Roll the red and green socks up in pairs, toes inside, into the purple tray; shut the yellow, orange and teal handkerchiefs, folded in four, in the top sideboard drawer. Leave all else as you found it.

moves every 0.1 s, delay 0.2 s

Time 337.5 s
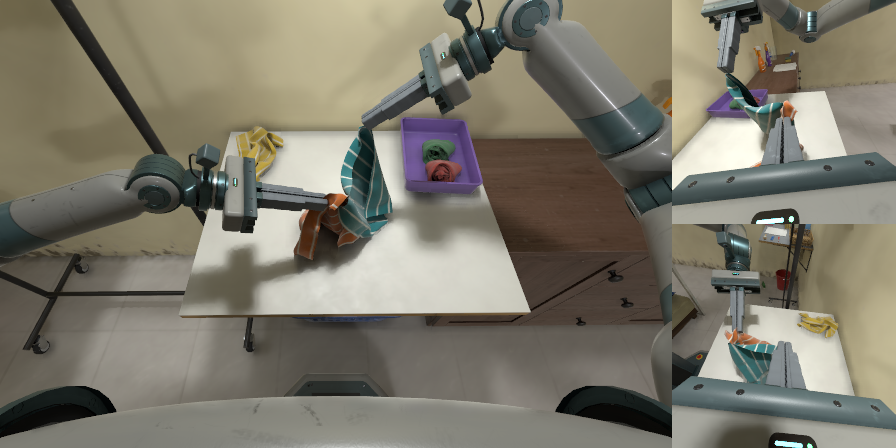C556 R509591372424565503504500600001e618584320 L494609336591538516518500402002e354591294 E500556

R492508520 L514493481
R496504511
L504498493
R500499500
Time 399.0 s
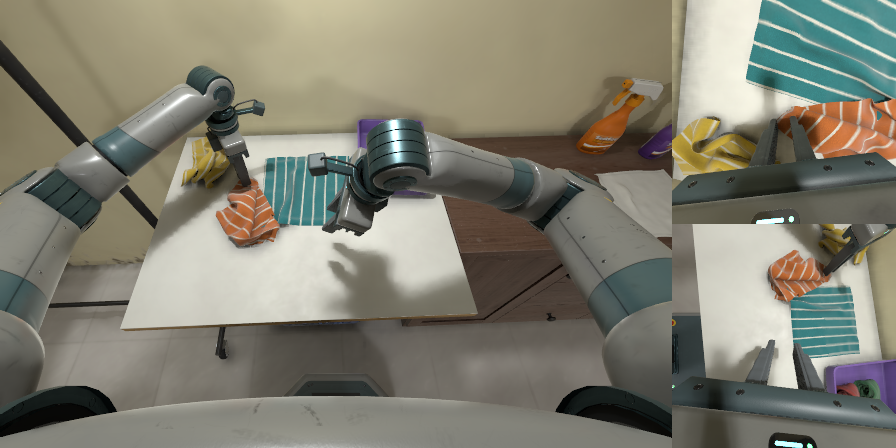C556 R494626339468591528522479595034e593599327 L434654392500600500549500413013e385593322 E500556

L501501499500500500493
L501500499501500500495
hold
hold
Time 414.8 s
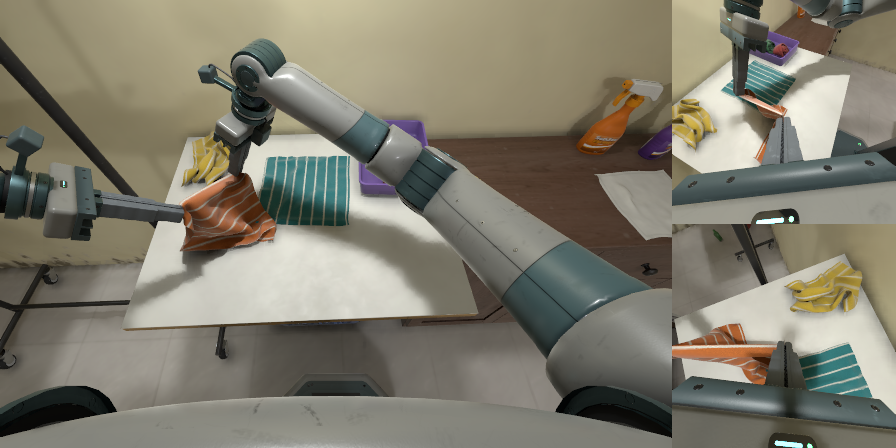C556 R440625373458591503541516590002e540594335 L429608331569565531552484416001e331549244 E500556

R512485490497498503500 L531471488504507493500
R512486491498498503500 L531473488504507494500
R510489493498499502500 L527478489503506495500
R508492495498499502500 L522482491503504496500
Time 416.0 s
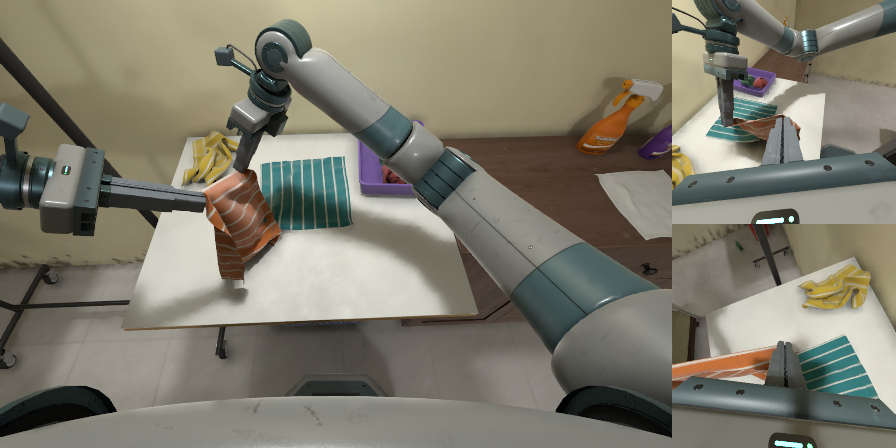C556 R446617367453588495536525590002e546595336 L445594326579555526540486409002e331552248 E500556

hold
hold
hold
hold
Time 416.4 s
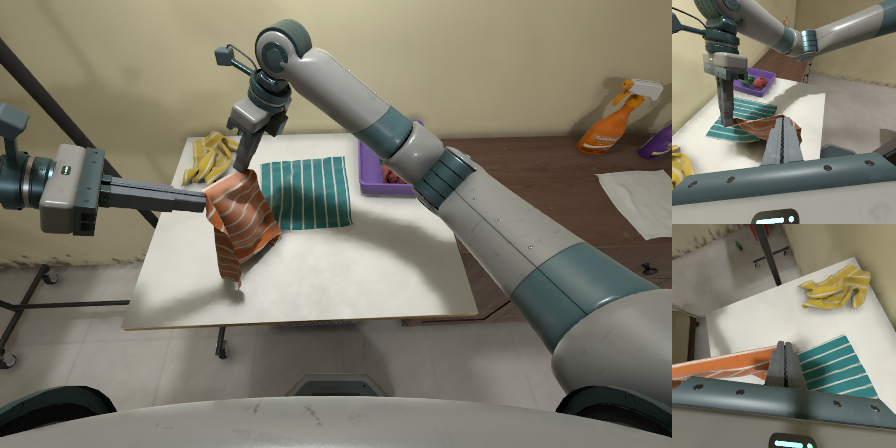C556 R446617367453588495536524590002e546595336 L445594326579555526540486409002e331552248 E500556

hold
hold
hold
hold
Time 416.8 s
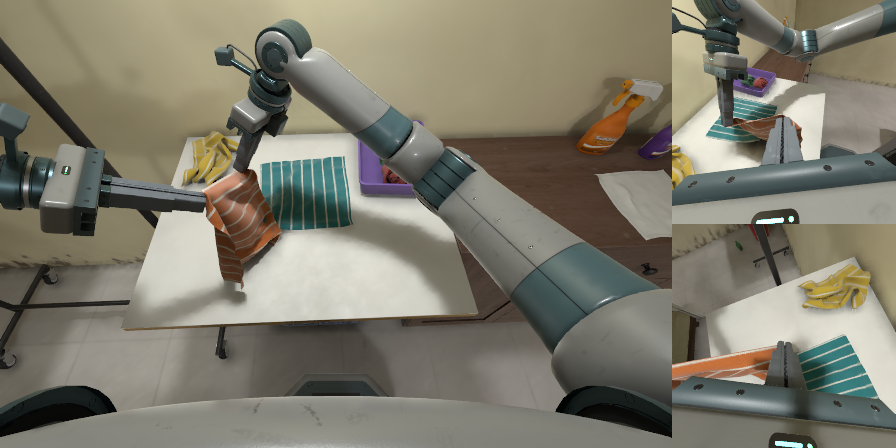C556 R446617367453588495536524590002e546595336 L445594326579555526540486409002e331552248 E500556

hold
hold
hold
hold
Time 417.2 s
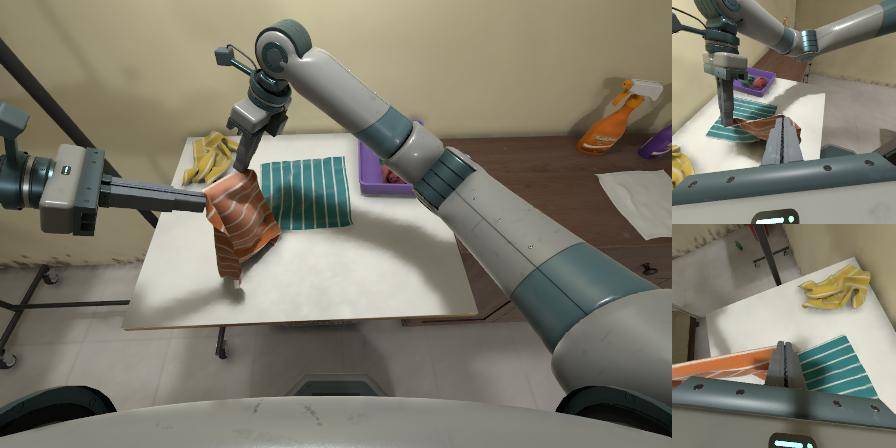C556 R446617367453588495536524590002e546595336 L445594326579555526540486409002e331552248 E500556

hold
hold
hold
hold
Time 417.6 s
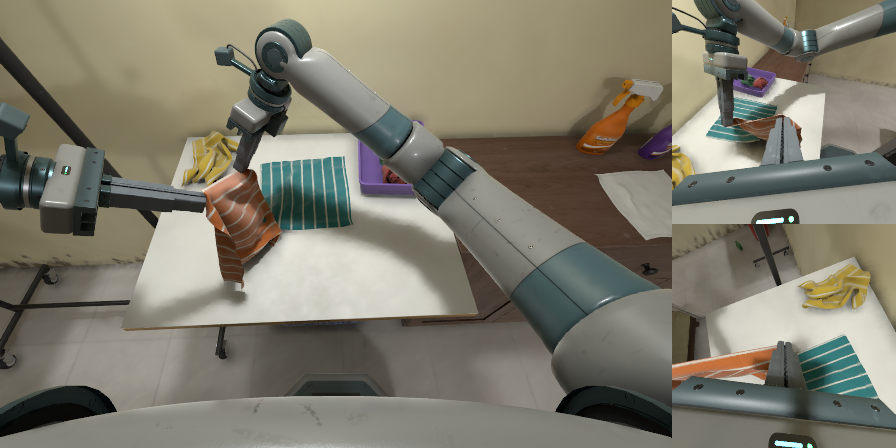C556 R446617367453588495536524590002e546595336 L445594326579555526540486409002e331552248 E500556

hold
hold
hold
hold
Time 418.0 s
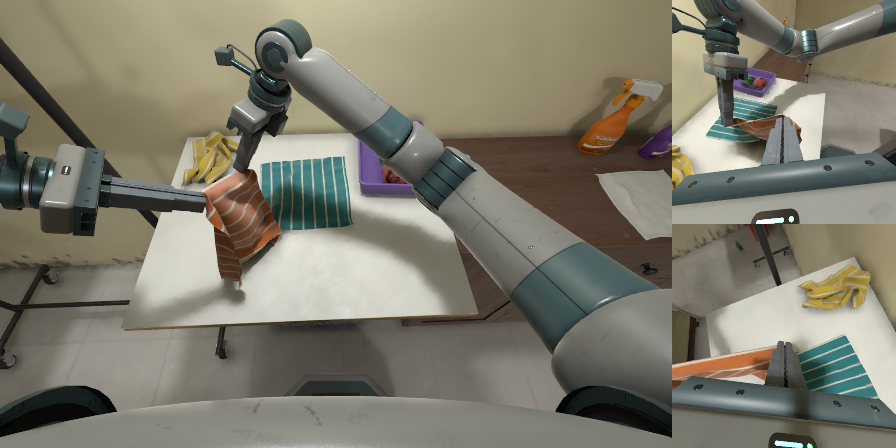C556 R446617367453588495536524590002e546595336 L445594326579555526540486409002e331552248 E500556

hold
R507497495 L499499490497501499500
R513491488502501499500 L496500483494502498500
R520485479e518500502 L492502476490503498500
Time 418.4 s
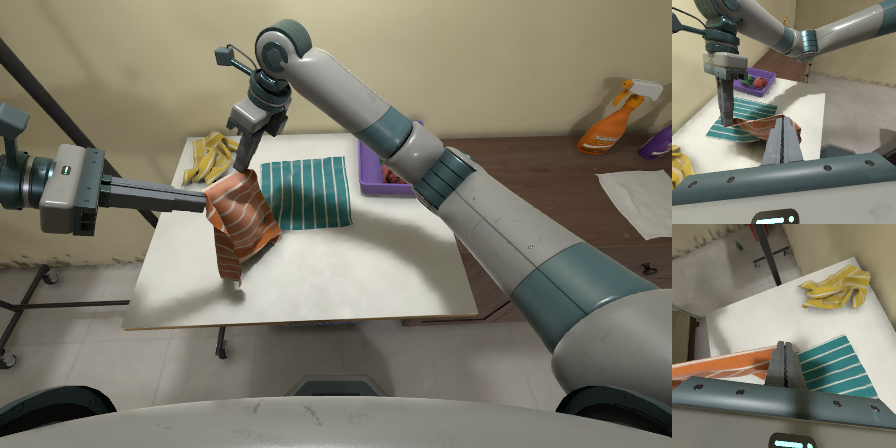C556 R446616366453588495536524590002e546595336 L445594325579555526540485410002e331551248 E500556

R523481473501501499500 L489503472487503498500
R522482473 L487506474484503498500
R518485476500501499500 L485508479484503498500
R512491484 L484511487486502499500
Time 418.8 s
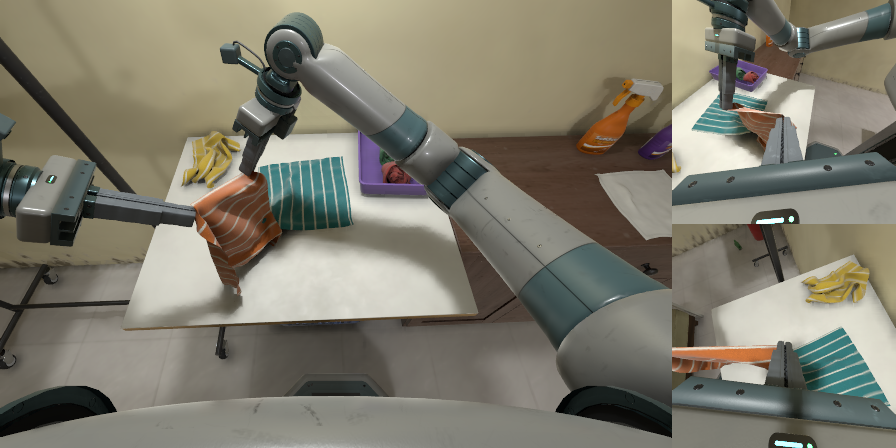C556 R453611359453588498537522590002e553595336 L441595317582556516537471412001e330547243 E500556

L483514494488500501500
R501501498 L483519501492498504500
R497505502 L482523507496496507500
R494509505 L481526511498494509500
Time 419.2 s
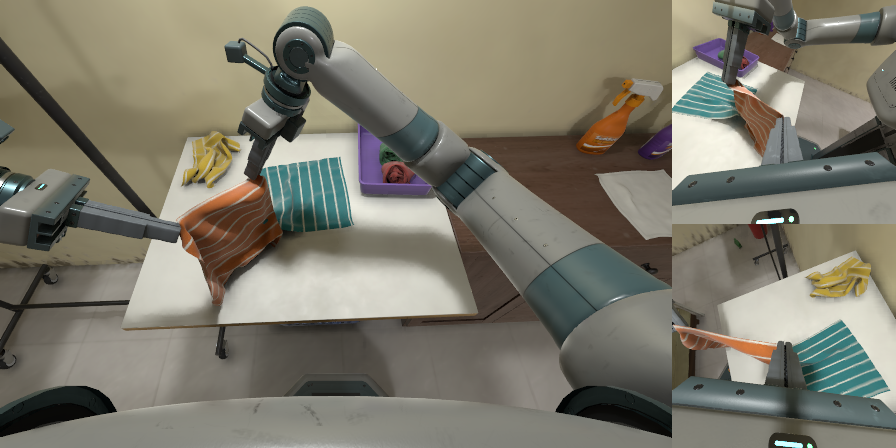C556 R456609355454589498538522590002e555595336 L435600314582557507536458417001e331546242 E500556

R492511507 L480528514499493510500
R490513509502501500500 L480527515499492511500
R489515510503502499500 L481526515499491512500
R488516511504502498500 L481525515498491514500
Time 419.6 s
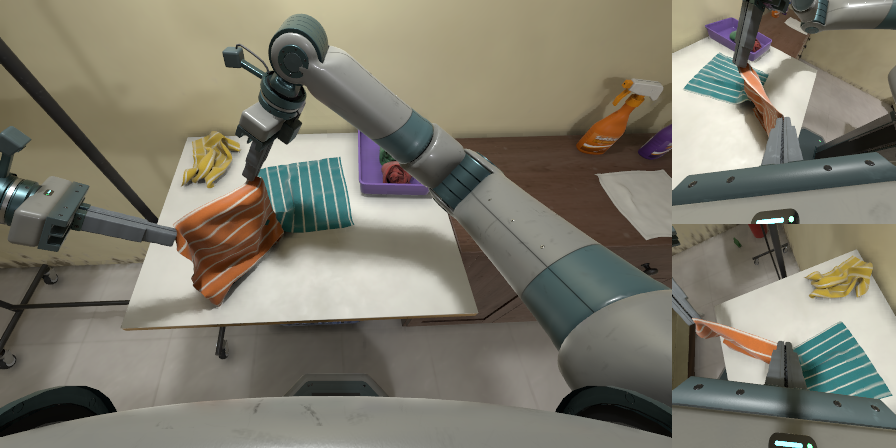C556 R453613358454589498538522590002e553596336 L428610319574566511547461421001e331547243 E500556

R487518512504502498500 L481524515498490514500
R486519513504502498500 L481524516499490514500
R485520514504503499500 L481524516499490514500
R484520514504503499500 L482524516499490514500
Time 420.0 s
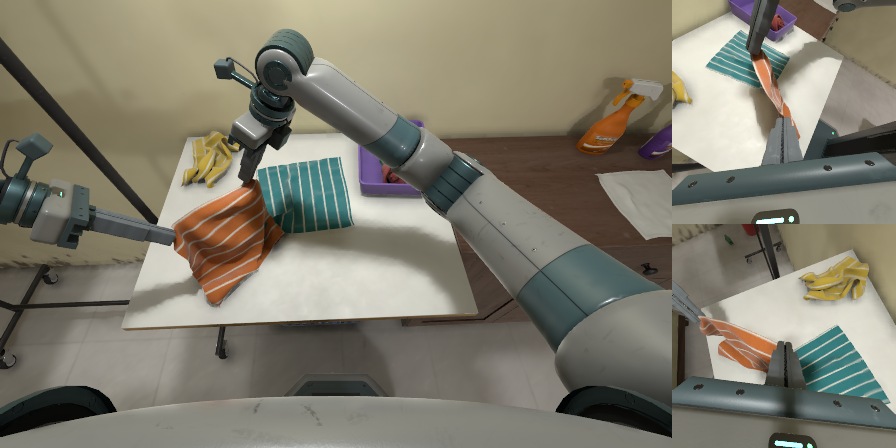C556 R448619362456590503541517590002e549597335 L421619324561577517561468428001e331550245 E500556

R484521514504503499500 L481523516498490514500
R484522514504502498500 L481523516498490515500
R484522515504502498500 L481523516499490515500
R484522515505502498500 L482524516499489515500e504518522
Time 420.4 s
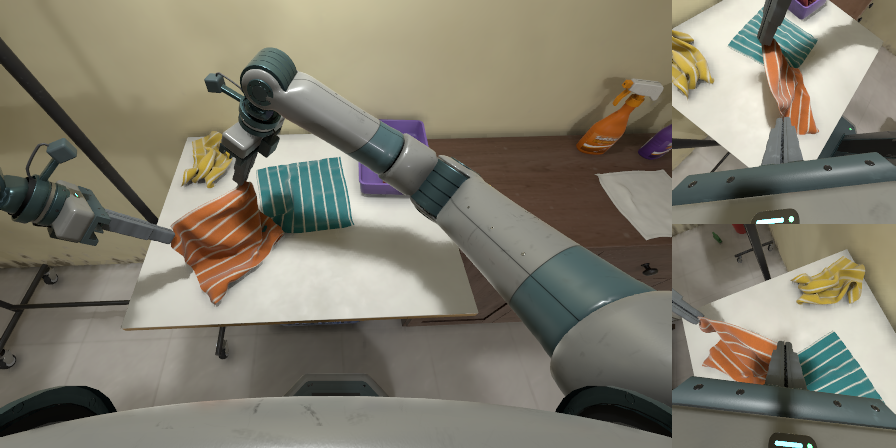C556 R442627367458591508544513589002e544598334 L414627330545586522573477436001e331555250 E500556

R484523516505503498500 L482524516499489515500
R484523516505503498500 L481523516499489515500
R483523516504503498500 L481523516498490515500
R482522516504503498500 L480522517498490514500
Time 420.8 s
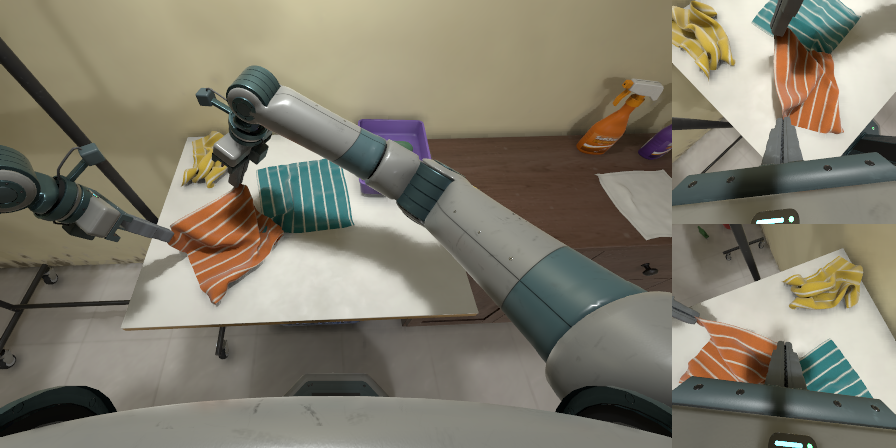C556 R436636373461591513547507588002e537598333 L407636336527593525584490446001e333561258 E500556

R482521516504503499500 L480521517499491514500
R482520517504503499500 L480520518499491513500
R482519517504502498500 L480520517499492512500
R484516515504502499500 L483516514499493510500
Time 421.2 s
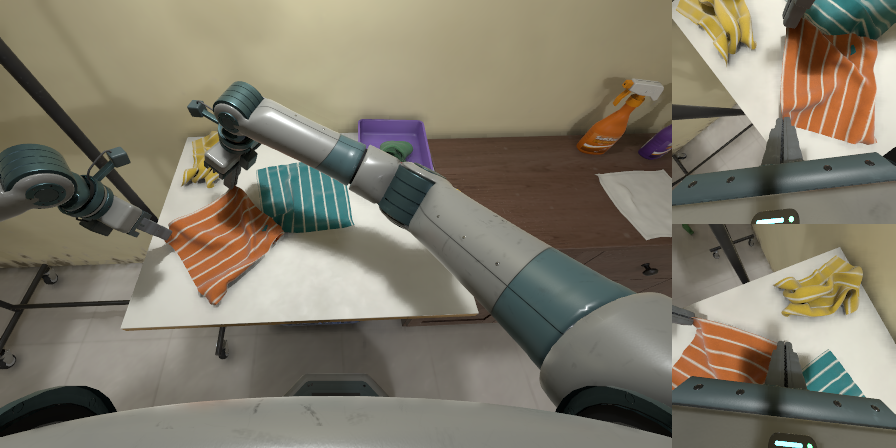C556 R428645380464591519550502587002e529598331 L399645343506597525590505458001e336569266 E500556

R488511512 L487512511500495507500
R494506506502501500500 L493506506500497504500
hold
R500499500
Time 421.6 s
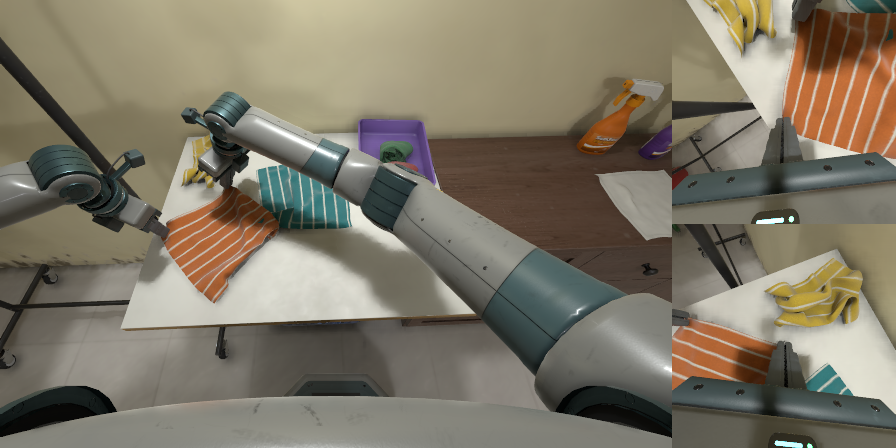C556 R424649384465591521551499586002e523597329 L395650347498597524592511463001e338573270 E500556

hold
hold
R501502499
R500504499
R500507499 L501499499
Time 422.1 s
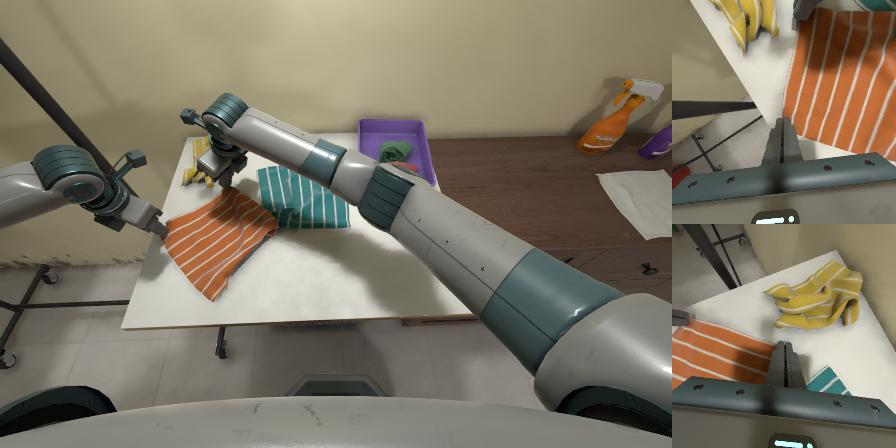C556 R424649384465591522551499586002e522596329 L395650347497597524592512463001e338573271 E500556

R500506500
R501504500 L501499499500500501500
hold
R501500499
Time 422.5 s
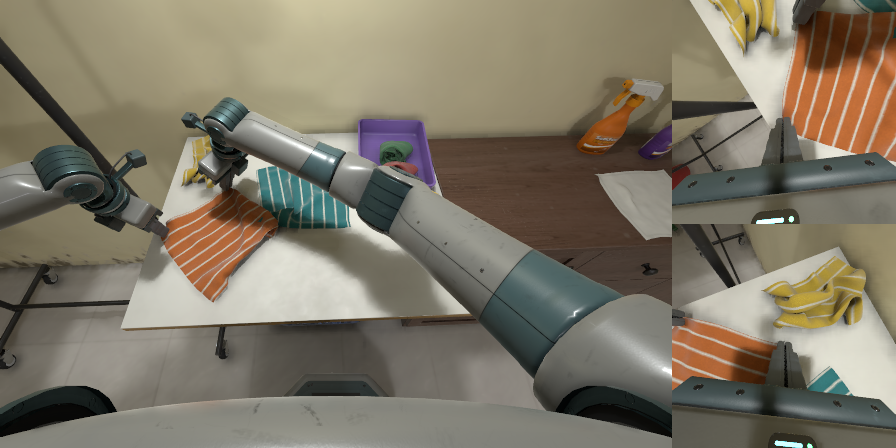C556 R424652384465591522551499586002e522597328 L395650347497597524592512463001e338573271 E500556

hold
hold
R501499498501500500515
R501498498501500500510
hold
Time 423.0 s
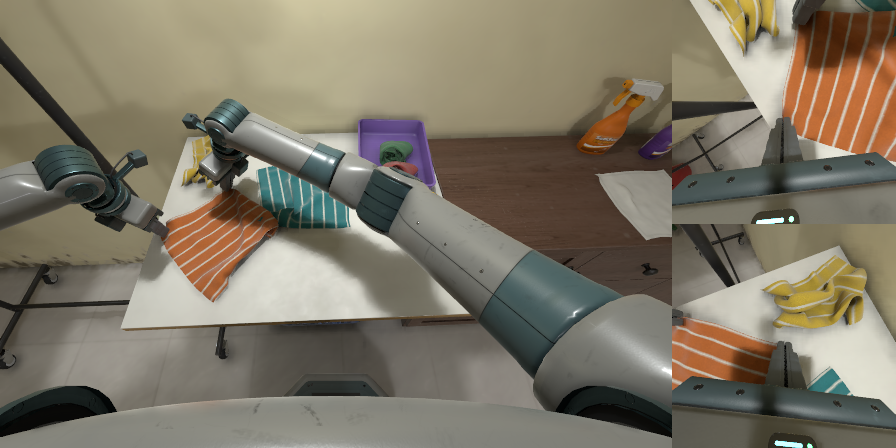C556 R424652385465591522551499586002e522597328 L395650347497597524592512463001e338574271 E500556

R501498499500500500500
R501499499500500500512
hold
R501499498
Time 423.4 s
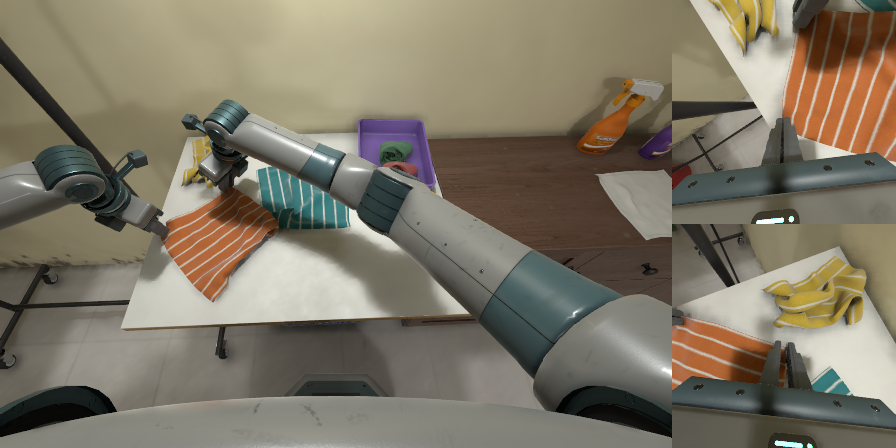C556 R424652384466591522551498586012e522598328 L395650347497597524592512463001e338574271 E500556

hold
hold
hold
R503490499
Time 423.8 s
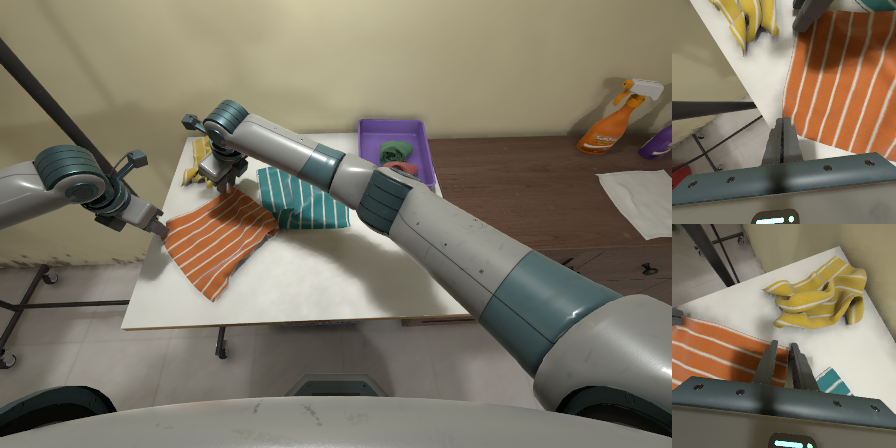C556 R424652384466591522551498586024e522598328 L395650347497597524592512463001e338574271 E500556

R505481498
R509469496499500500500
R514462494499499501503
R522463488500496503500
R529470482501492505495
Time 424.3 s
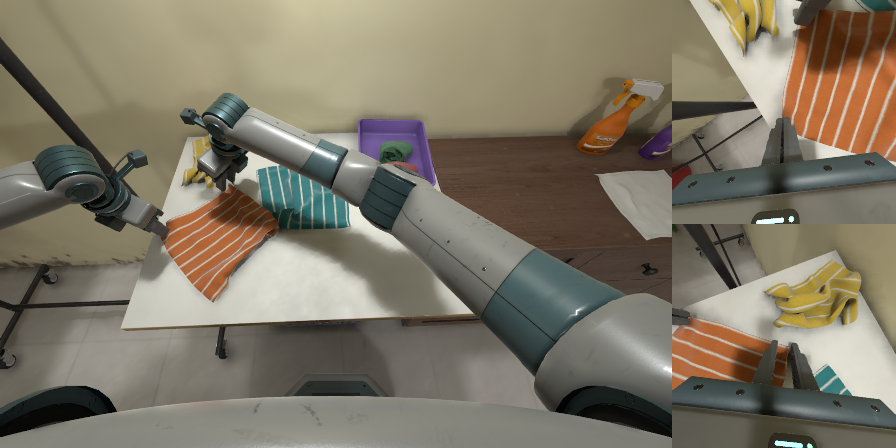C556 R426645384466591522551499586024e525596330 L395650347497597524592512463001e338574271 E500556

R535478477501490506500e550513506
R537483474501489507500
R537487471501489506500
R537490469501489506497
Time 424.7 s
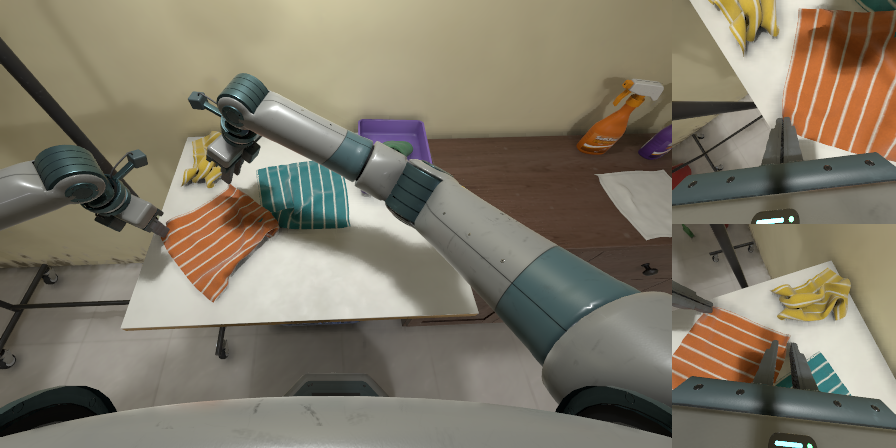C556 R437635377457588520542500591022e541600332 L395650347497597524592512463001e338574271 E500556

R536493468501489506507
R536494468501489506500
R535497466501489507500
R534499465501489507500
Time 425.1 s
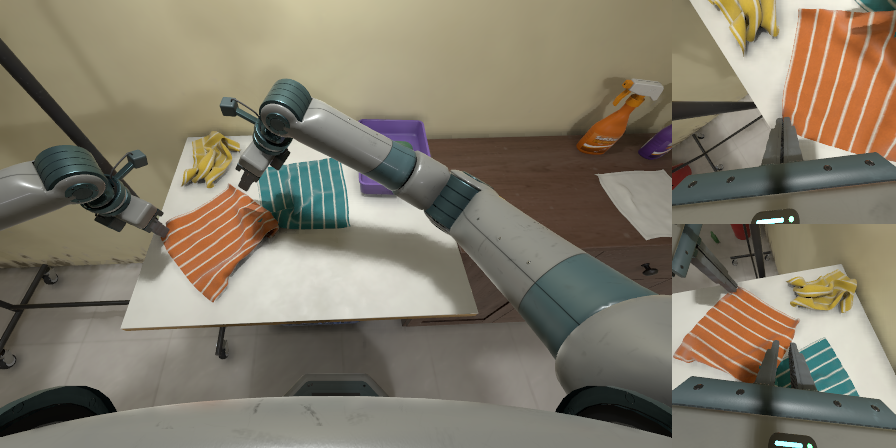C556 R448632368450585516532501595019e559606330 L395650347497597524592512463001e338574271 E500556

R533505464501488507500
R531510464501488507500
R529517464501488507500
R526521466501489507500
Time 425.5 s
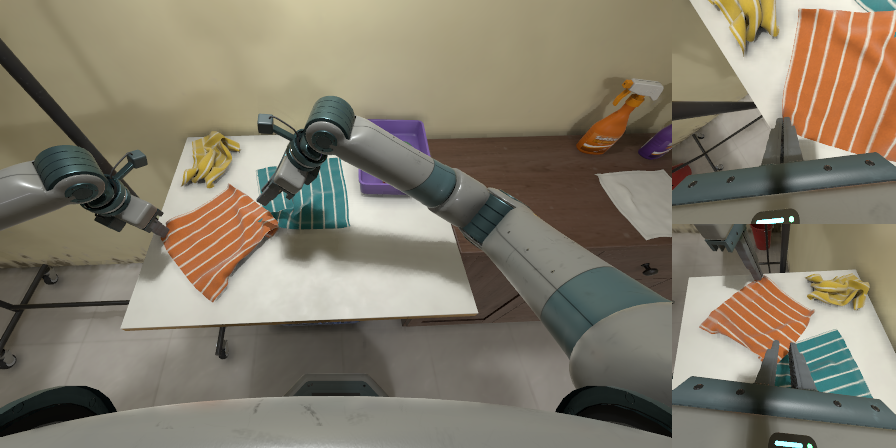C556 R459632356441580511519501598019e575613324 L394650347497597524592512463001e338574271 E500556

R521520471501491506500
R515516478501493504500
R509509486
hold
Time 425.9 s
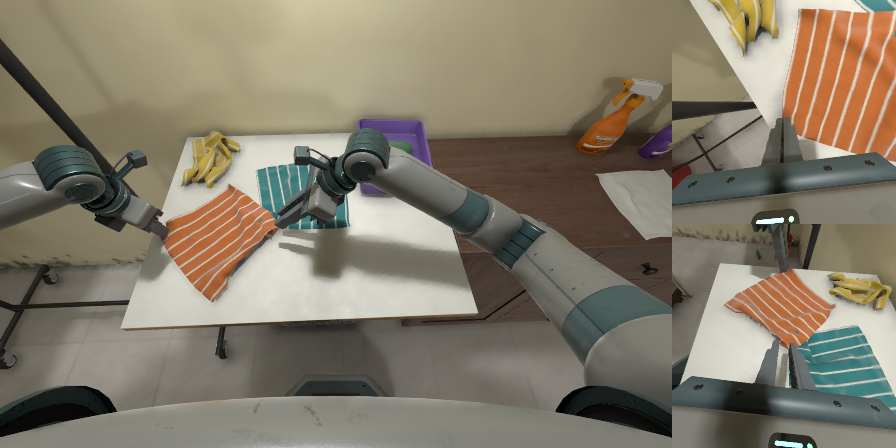C556 R467639345434575504507500600019e587619315 L394650347497597524592512463001e338574271 E500556

hold
hold
R499503500500500500497
R497506501500500500492
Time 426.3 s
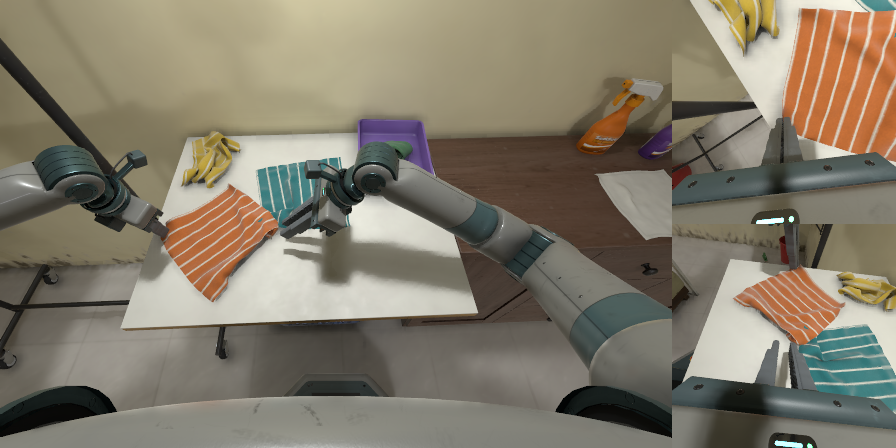C556 R469641343433574503504500600019e589620314 L394650347497597524592512463001e338574271 E500556

R494510502
R491512503500500500497
R489513503
R488512503500500501495
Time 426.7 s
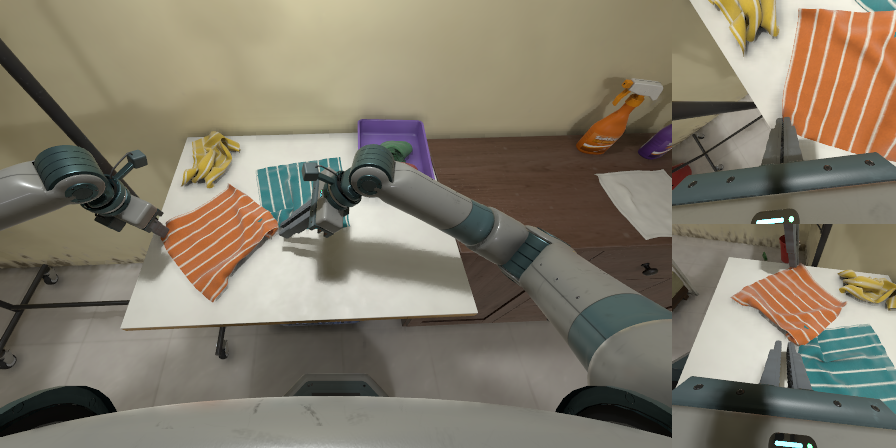C556 R467644344433575503504500600005e587621314 L394650347497597524592512463001e338574271 E500556

R487510502
R487508502
R485505501
R484503501
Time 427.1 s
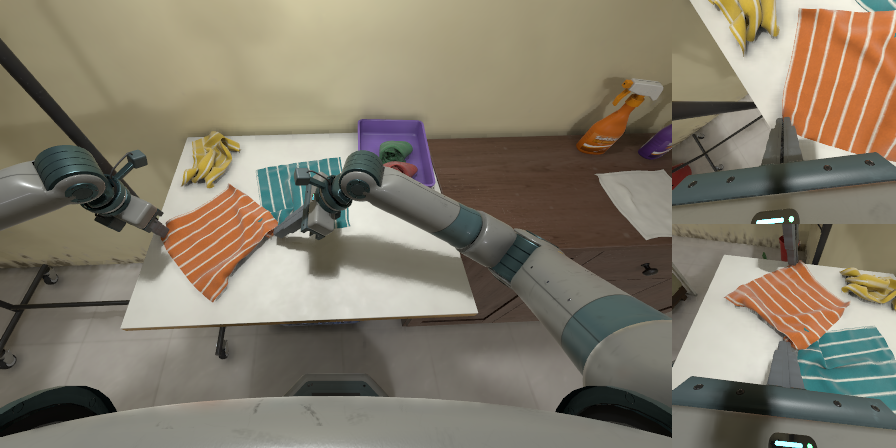C556 R461649345433574502504500600000e583623313 L394650347497597524592512463001e338574271 E500556

R482501501
R482500500
R483500500
R486502500
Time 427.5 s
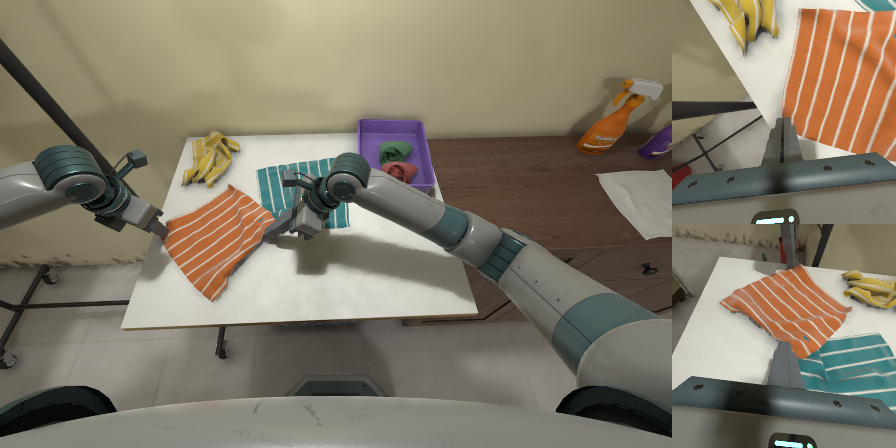C556 R456649346433574502504501600000e577624314 L394650347497597524592512463001e338574271 E500556

R491504499
R496507499
hold
hold
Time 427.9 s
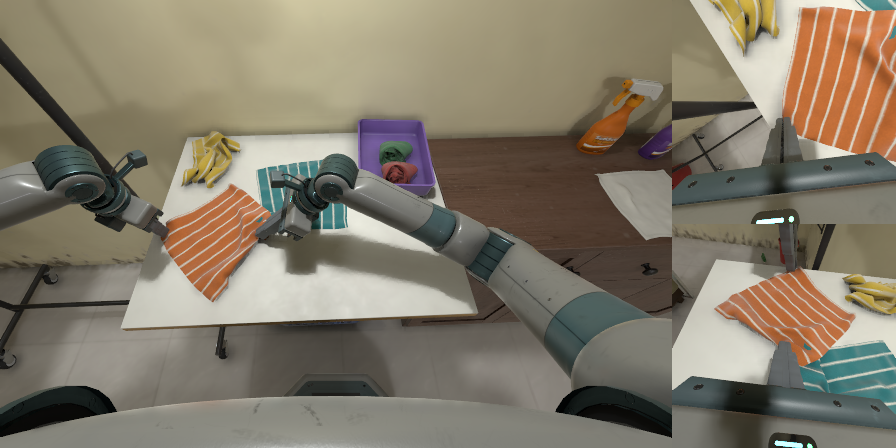C556 R452652346433574502504500600000e574624315 L394650347497597524592512463001e338574271 E500556

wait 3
R501500499
hold
R501501499
hold
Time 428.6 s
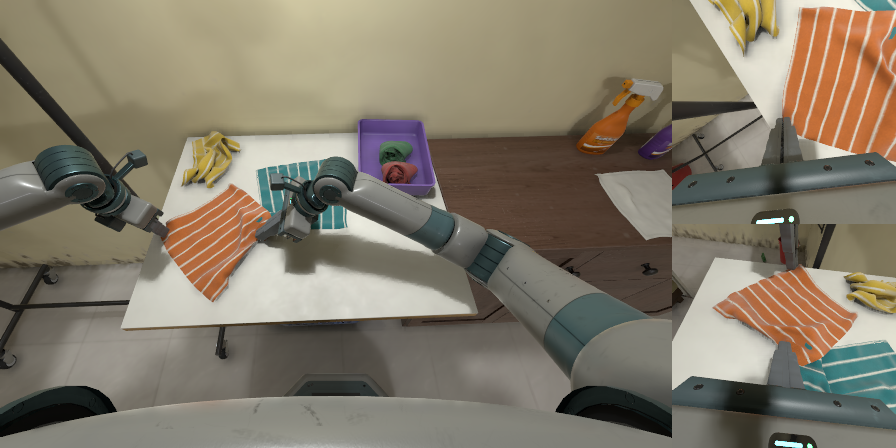C556 R452652346433574503504500600000e574625314 L394650347497597524592512463001e338574271 E500556

R503501499
R507501498
R510501497
R512501497
R513501497
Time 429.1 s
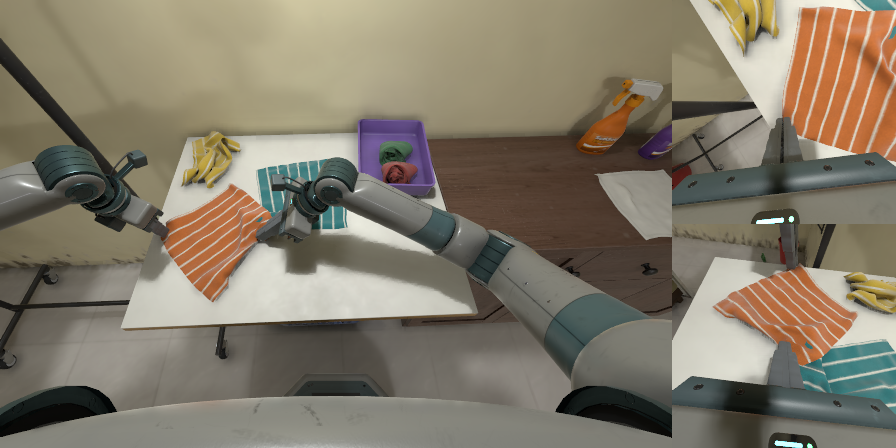C556 R453652346433574503504500600000e575625314 L394650347497597524592512463001e338574271 E500556

R513501497
R513500497
R513501497
R514501497
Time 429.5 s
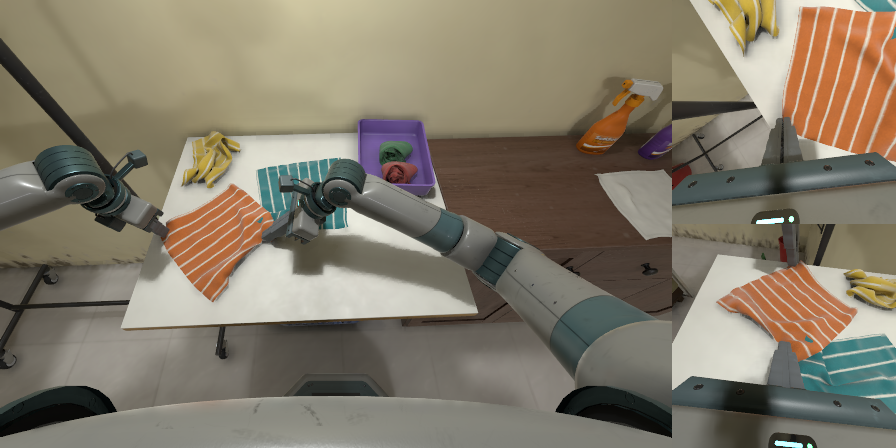C556 R456652345432574503504500600000e579625313 L394650347497597524592512463001e338574271 E500556

R514501496
R511500497
R507500498
hold
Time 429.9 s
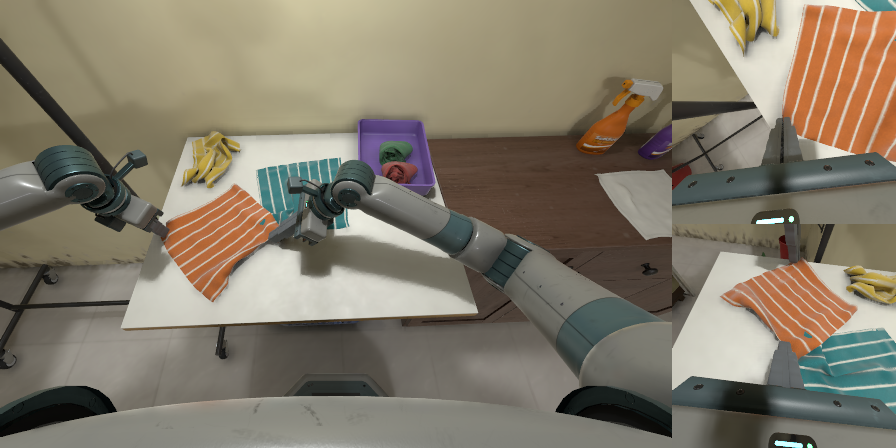C556 R460652344432574503504500600000e583625312 L394650347497597524592512463001e338574271 E500556

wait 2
R502501499
hold
R503501500
R506501501
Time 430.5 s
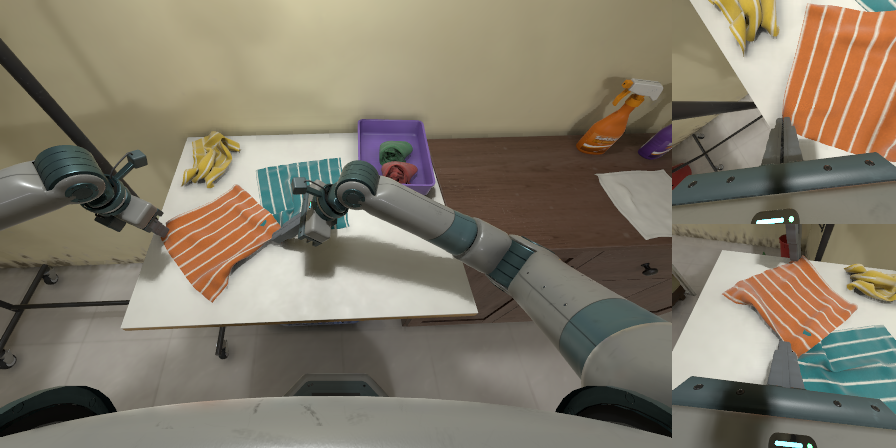C556 R461652344433574503504500600000e583625311 L394650347497597524592512463001e338574271 E500556

R509501503
R511501503
R511501504
R512501503
